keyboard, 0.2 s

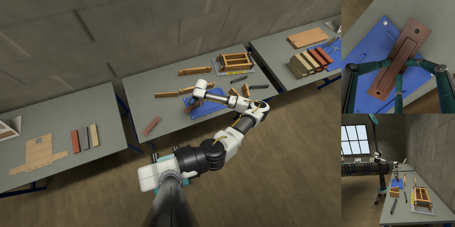R 201 1093 506, 0 100 -1, -59 1 81, 31, tips 0 -22 202, 19 12 203, -17 12 203. Base. Camera 1155, 0 93 36, 100 0 0

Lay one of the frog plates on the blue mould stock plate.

> d47 w9 e6 x16
